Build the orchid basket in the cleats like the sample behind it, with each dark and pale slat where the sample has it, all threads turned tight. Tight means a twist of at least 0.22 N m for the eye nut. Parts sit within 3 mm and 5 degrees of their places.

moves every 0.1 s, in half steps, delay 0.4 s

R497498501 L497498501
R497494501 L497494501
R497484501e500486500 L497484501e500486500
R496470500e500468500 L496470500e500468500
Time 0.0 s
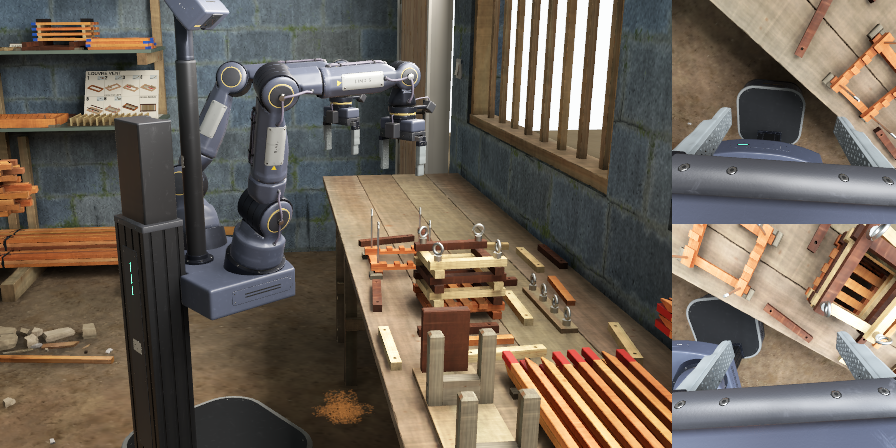C515 R539588699500600500567500426110e465534674 L500592792500600500567500426110e422538792

R496458500e500458500 L496458500e500458500
R497448501e502458501 L497450501e503460499
R497448501e502458501 L497448501e503460499
R497454501e500460500 L498454499e501460498
R497456501e500458500 L497458501e500460500
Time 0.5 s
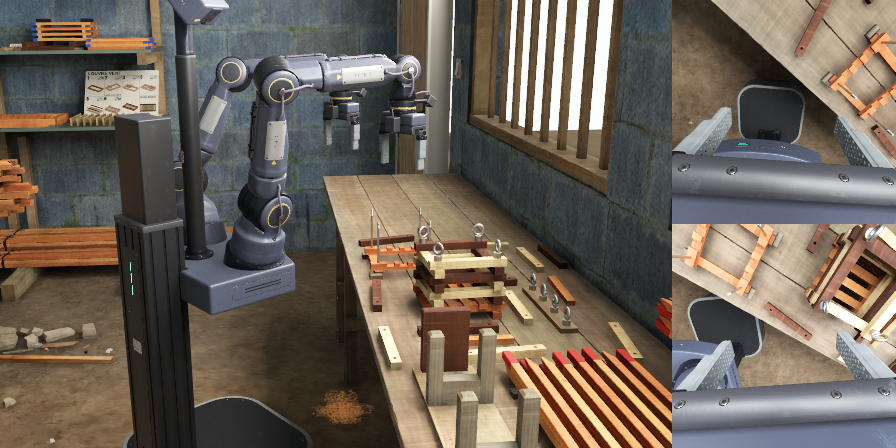C515 R539582699500600500567500426110e465528674 L500586792500600500567500426110e422532792

R497458501e500460500 L497460501e500460500
R497460501e500458500 L497460501e500460500
R497458501e500458500 L496458500e500458500
R496456500e499458502 L496456500e500458500
R496458500e499460502 L497458501e500460500
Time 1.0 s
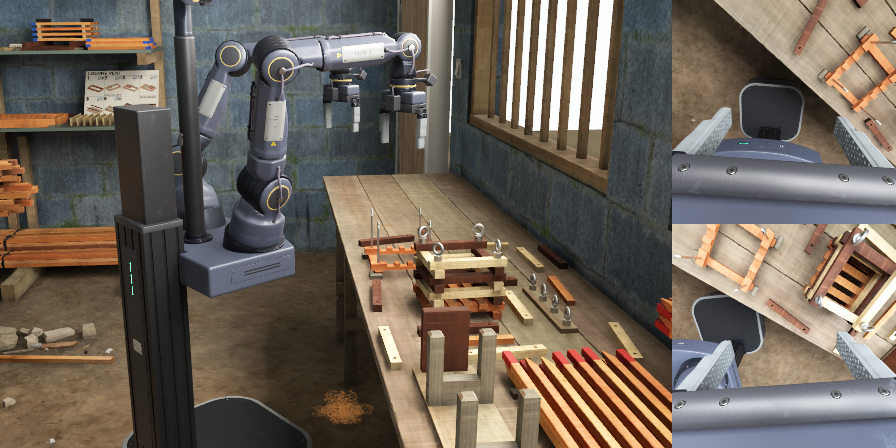C515 R539570699500600500567500426110e465517674 L500573792500600500567500426110e422521792

R497460501e500460500 L497460501e502460501
R497468501e500458500 L497468501e499460502
R497480501e500470500 L497482501e499470502
hold
R496498500
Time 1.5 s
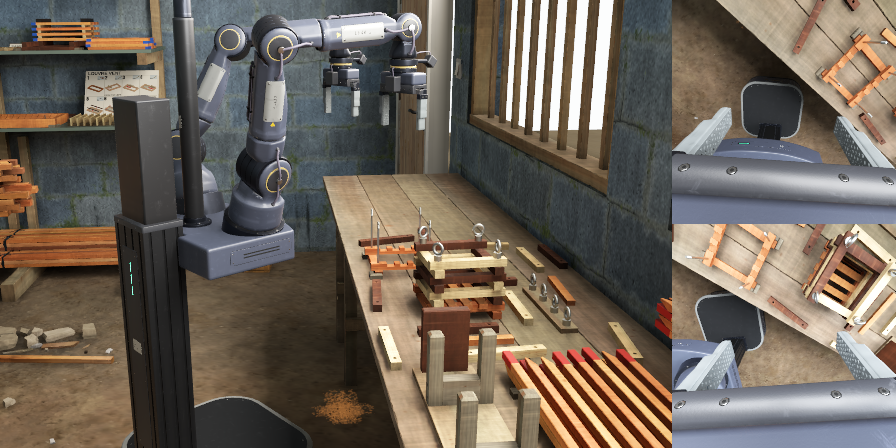C515 R539558699500600500567500426110e465505674 L500562792500600500567500425110e422510792

hold
hold
hold
R501478491500502500500 L488476504500498500500
R504468479500504500500 L474460511500492500500
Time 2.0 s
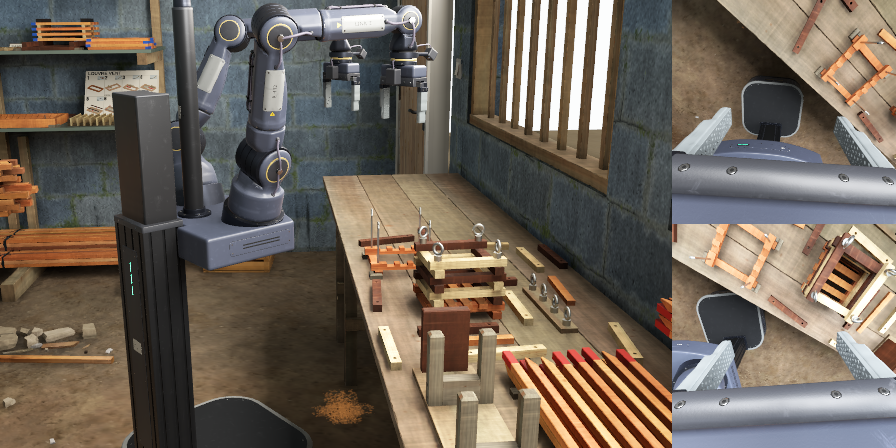C515 R539556699500600500567500426110e465502674 L501560792500600500567500426110e422506792

R509496456500510500500 L446478525500484500500
R518534435500514500460 L420506539500476500500
R523554424500516500460 L409524548500470500500
R523560424499516497460 L406530549500468500500
R522562421499516497460 L404532550500468500500
R522562421500516500460 L405532548500470500500
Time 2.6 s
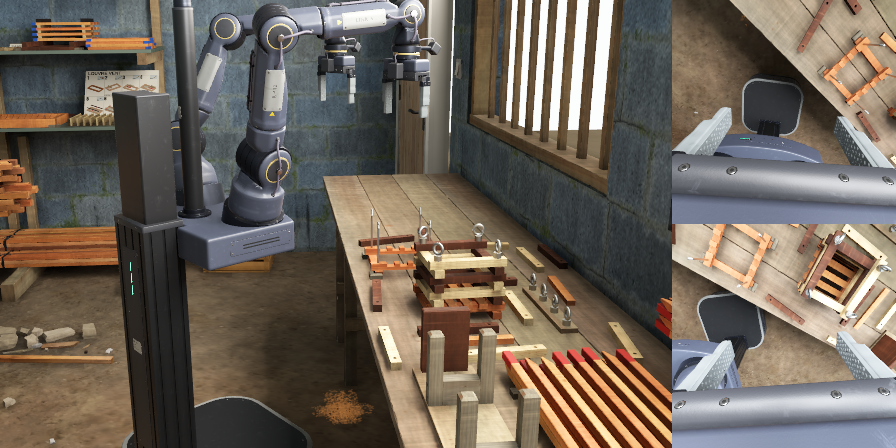C515 R541555691499600500563501422110e465501675 L493556796500600500573500432110e412502794

R524560423498516499463 L407530547500470500500
R523560424498516499500 L407530547500470500500
R522562421498516499500 L404532550500470500500
R524562423499516497500 L407532547500470500500
R525564421501516498500 L406532549500468500500
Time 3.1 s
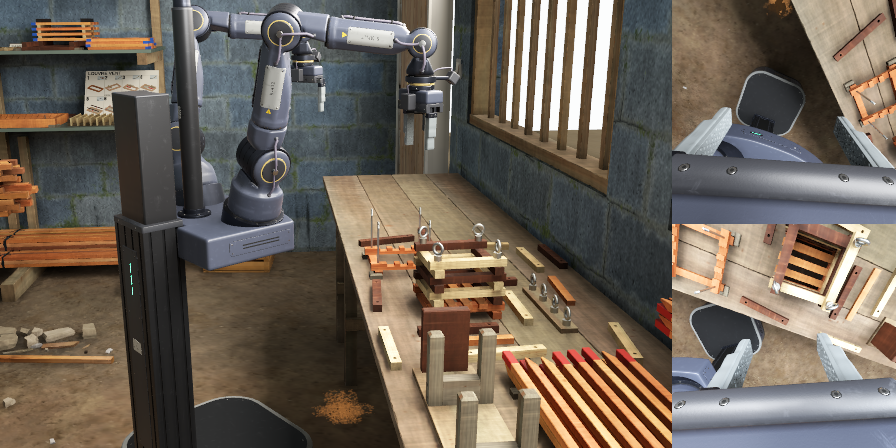C515 R549572670499600501550501414054e474501681 L467564809500600500590500456110e388499798

R523562420500516500500 L405532548501468503500
R524560423498516499500 L407532547501470503500
R524562423499516497500 L407532547500470500500
R523562424499516497500 L406532549500470500500
R523564424498516499500 L405532548500470500500
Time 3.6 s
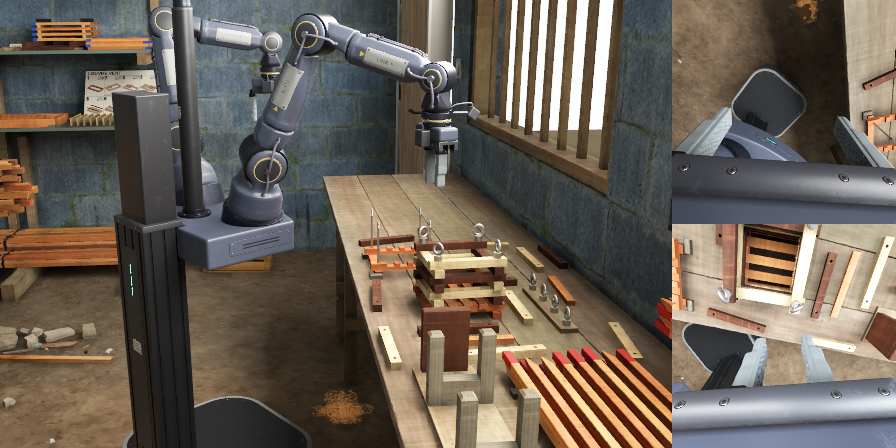C515 R556590649499600501536501407036e494508687 L442574822501600500599499484110e366501799

R524568430500514500500 L406532549502470501500
R520574439501514498500 L407532547502470501500
R515586455498510499500 L406532549500470500500e471510482
R511592469498506499500 L406532549500470500500
R507598478498506499500 L407534552502468501500
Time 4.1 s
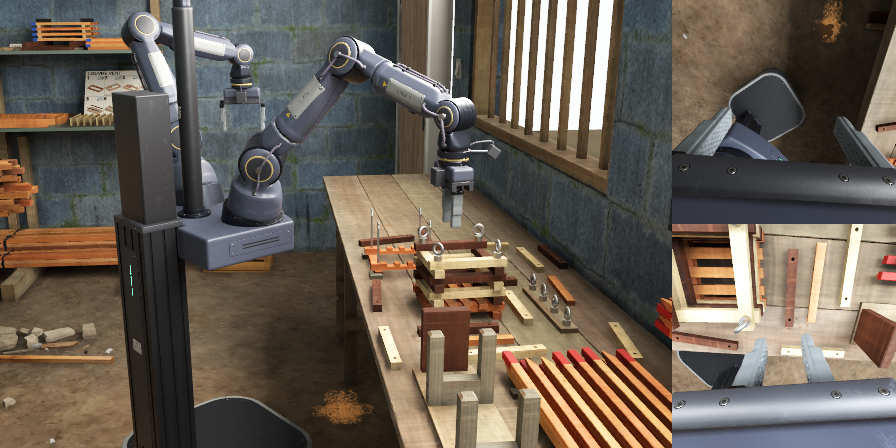C515 R563608628500600500522500402036e513525679 L417583835501600499599499513110e352505794

R506598480 L406532549502468501500
R505592484501504498500 L413530546500472500500
R504582486 L422528543500476500500
R503562488498502499500 L439522532502480501500
R503544492498502499500 L453514525502484501500
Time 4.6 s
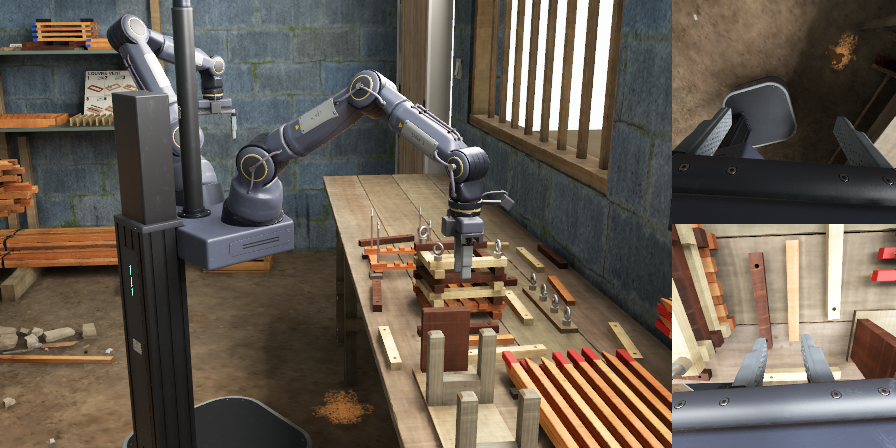C515 R567633617500600500514500401036e522543671 L392592848501600500591499541110e348505789

R500520496 L477508514
L491502506
hold
hold
hold
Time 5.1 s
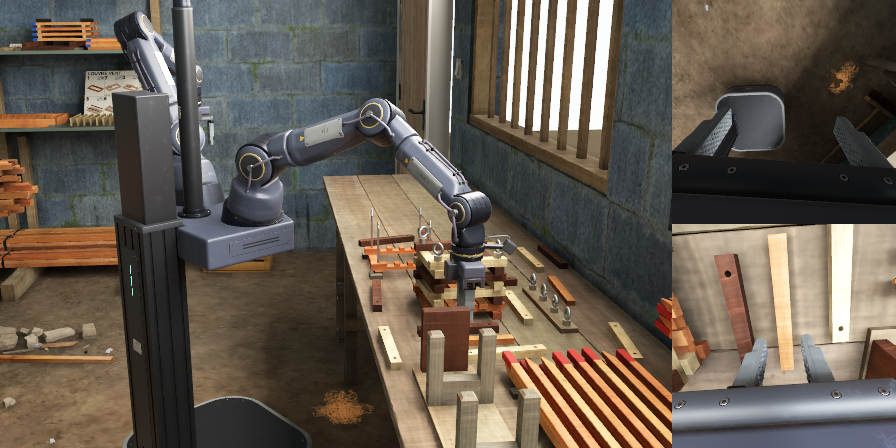C515 R568651614500600500512500401036e525554667 L375598857501600500581499558110e354503791

hold
hold
R497496501
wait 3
R494514501
R494532501500502500500
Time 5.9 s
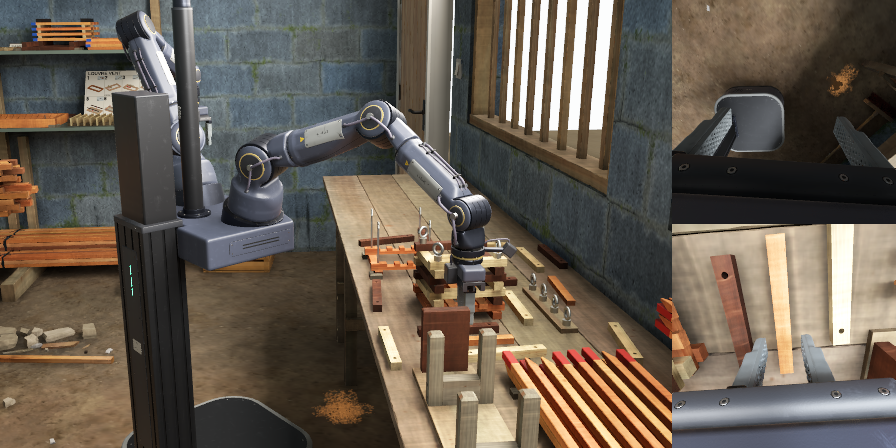C515 R568651614500600500512500401036e525554667 L375598857501600500581499558110e354503791

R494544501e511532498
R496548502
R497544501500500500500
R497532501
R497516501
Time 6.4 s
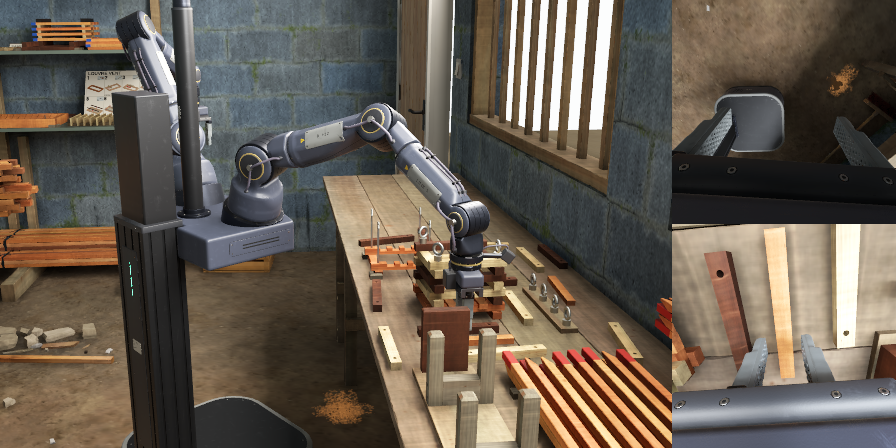C515 R567657614500600500511500401036e526558666 L375598857501600500581499558110e354503791

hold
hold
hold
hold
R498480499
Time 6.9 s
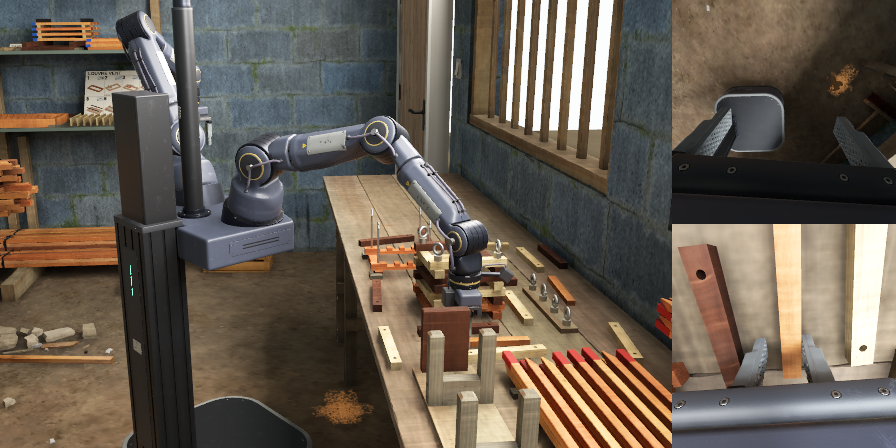C515 R567665614500600500511500401036e527563665 L375598857501600500581499558110e354503791

R498460499
R497442501
R497436501
R498432499
R497438501
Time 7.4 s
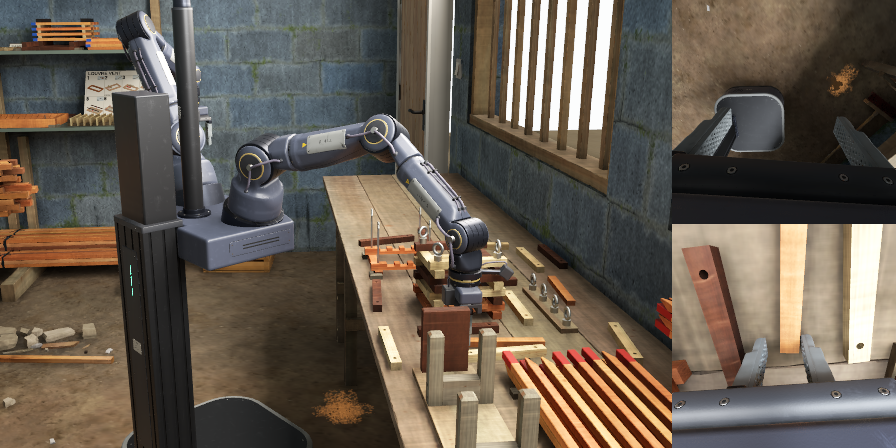C515 R567661614500600500511500401036e526560666 L375598857501600500581499558110e354503791

R499450502
R500464500
R498482499
R498492499
hold
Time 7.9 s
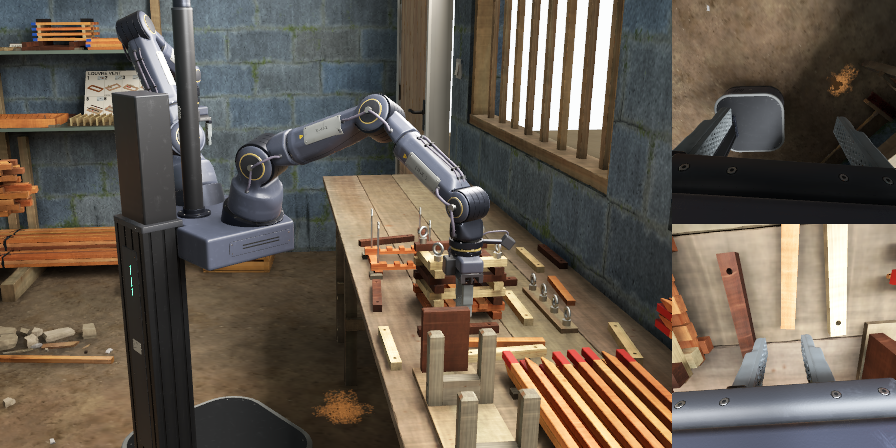C515 R567644614500600500511500401036e524549668 L375598857501600500581499558110e354503791

hold
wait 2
R506480499500502500500
R517464499500504500500
R539482499500508500500
R557510496500512500500
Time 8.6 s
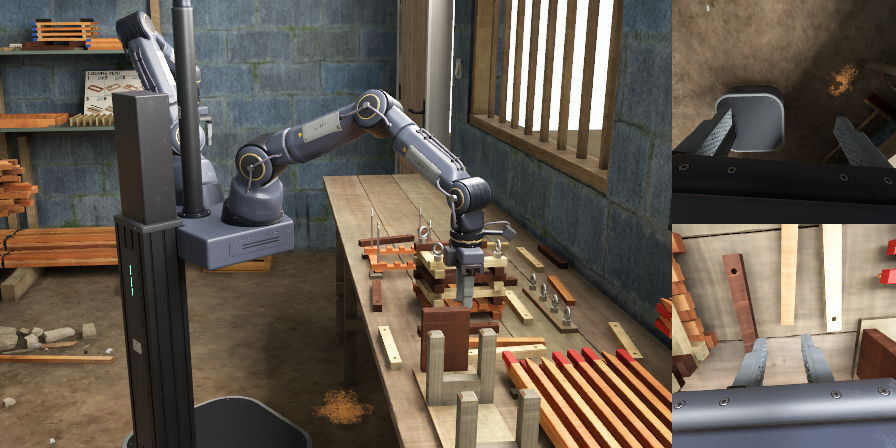C515 R567642614500600500511500401036e523548668 L375598857501600500581499558110e354503791

R553524496500512500500
R539520499501508498500
R519510500501504498500
hold
hold
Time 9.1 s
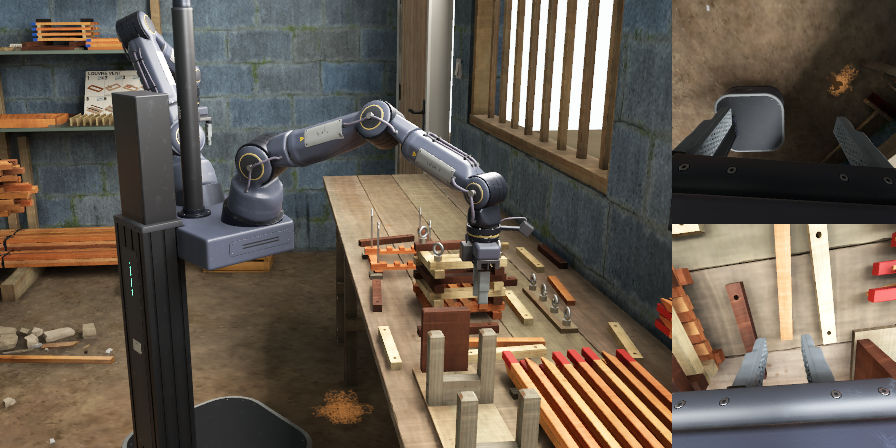C515 R578641613500600500503500400036e526558666 L375598857501600500581499558110e354503791

hold
R501514498
R503532499
R504552498
R506562499
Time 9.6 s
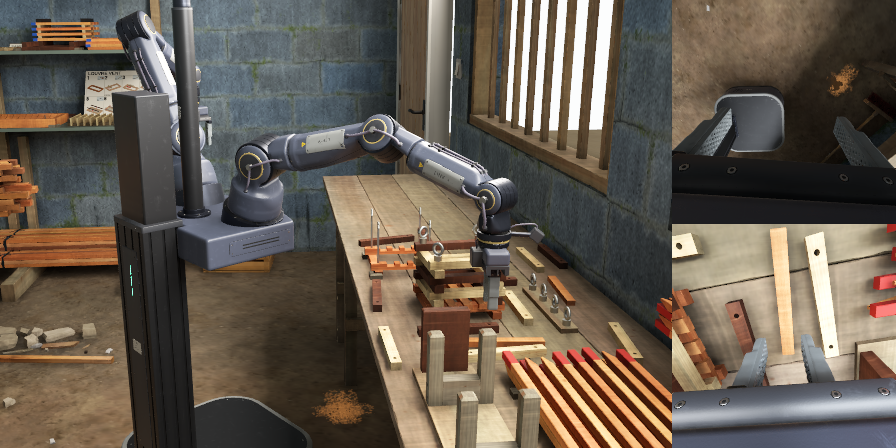C515 R581642613500600501501501400036e526562664 L375598857501600500581499558110e354503791

R506566499
R503560499
R500548500
R498532499
R497516501
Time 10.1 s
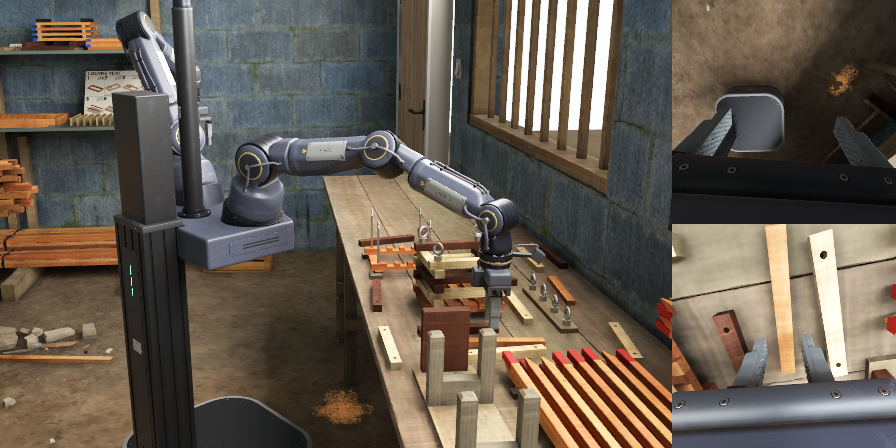C515 R583657613500600501501501400036e527574662 L375598857501600500581499558110e354503791

hold
R499498502
hold
R498498499500500500464
hold
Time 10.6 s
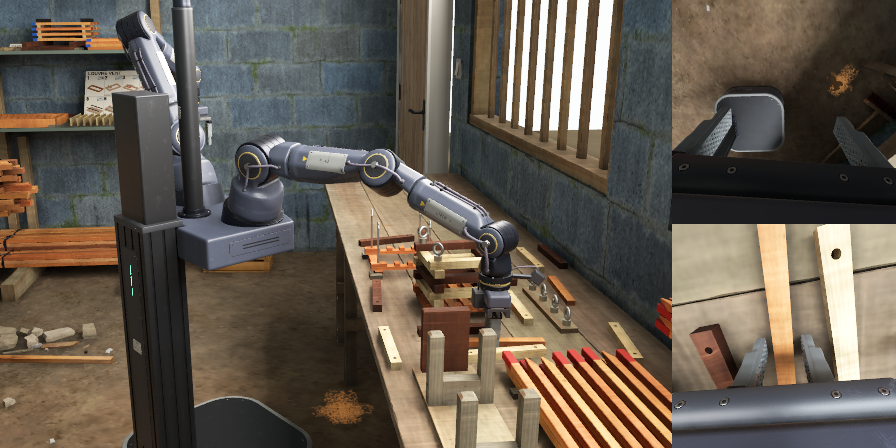C515 R583665613500600501501501400036e526580660 L375598857501600500581499558110e354503791

hold
hold
hold
hold
hold
hold
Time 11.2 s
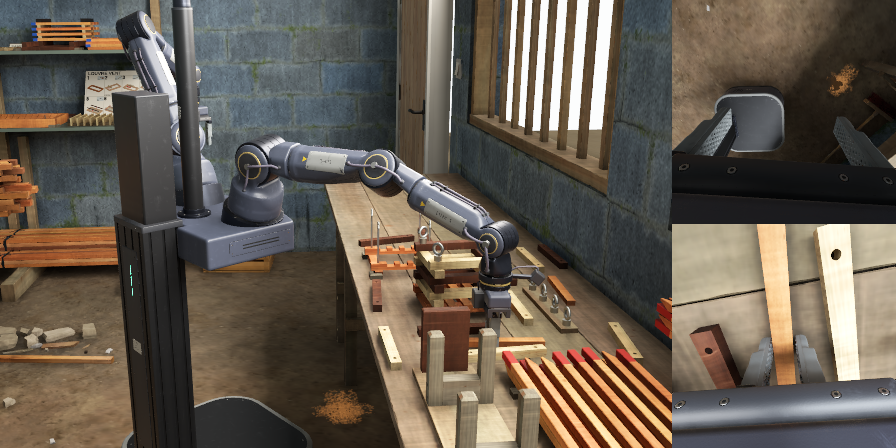C515 R583665613500600501501501400019e526581660 L375598857501600500581499558110e354503791

R499476502
R499450502
R497428501
R494416501e501440520
R493406503
R495400504
R494398501
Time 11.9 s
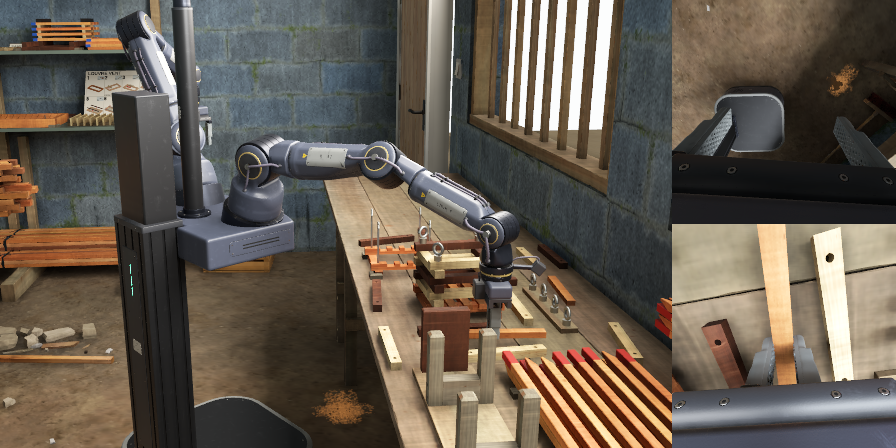C515 R583656613500600500501500400019e526573661 L375598857501600500581499558110e354503791

R494402501
R494410501
R496418502
R496438502
R497456501
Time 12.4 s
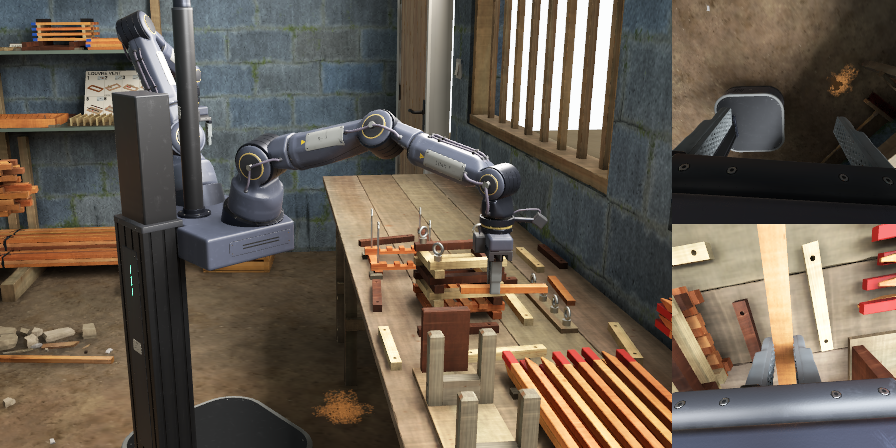C515 R582630613500600501501501400019e525557665 L375598857501600500581499558110e353503791

R497474501
hold
hold
hold
hold
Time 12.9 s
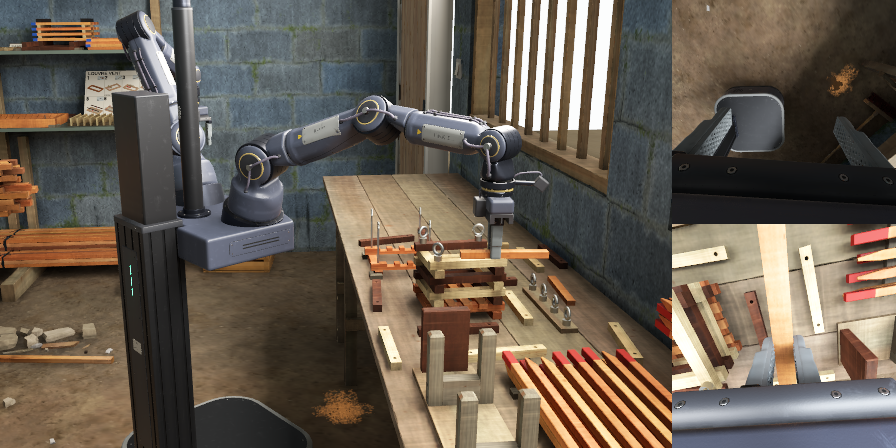C515 R581615614500600501501501400019e523551665 L375598857501600500581499558110e353503791

hold
hold
R497500501
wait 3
B500497500
B501489498
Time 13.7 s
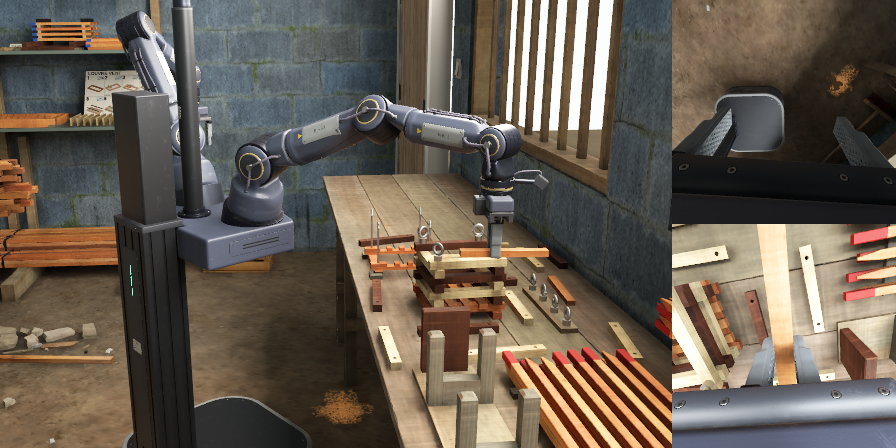C515 R581615614500600501501501400019e523551665 L375598857501600500581499558110e353503791

B502478496
B503466493
B504456492
B505448491
B505442490
B505437488
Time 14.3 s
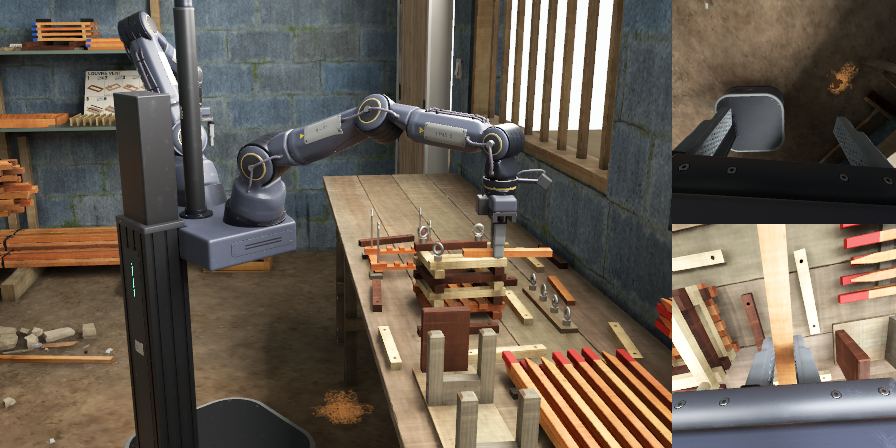C515 R585614608500600500500500400019e528551658 L380598853501600500582499557110e361503785

B505435487
B506435488
B506439489
B505443489
B504450490
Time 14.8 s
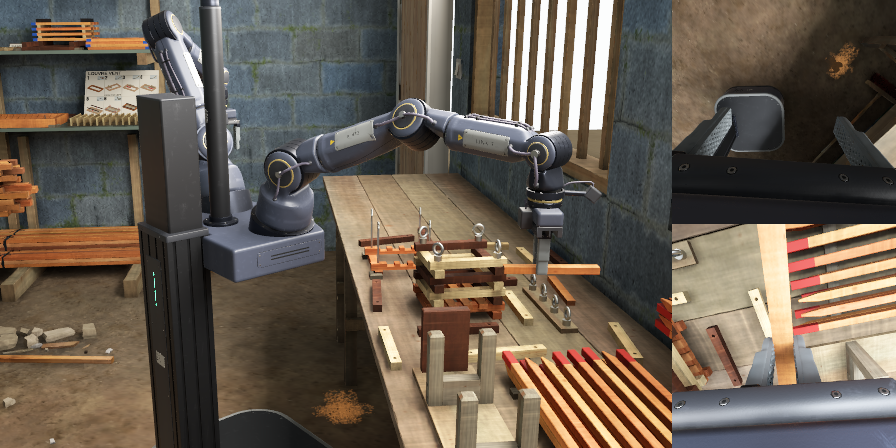C515 R602615580500600500496500400019e549551630 L408598832501600500584499554110e386503765

B503459493
R496494502498500499500 B503468495
R496496502 B502480496
B501491498
hold
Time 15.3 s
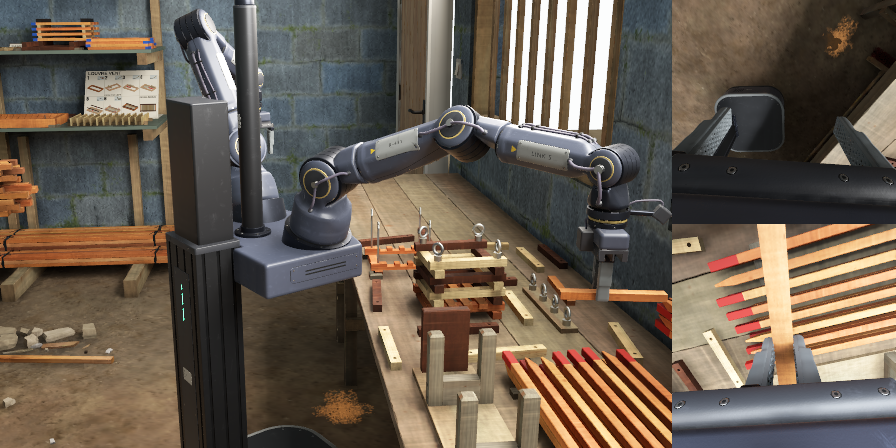C515 R619615550500600501492501400019e566551605 L435598810501600500586499551110e409503745

hold
hold
hold
hold
hold
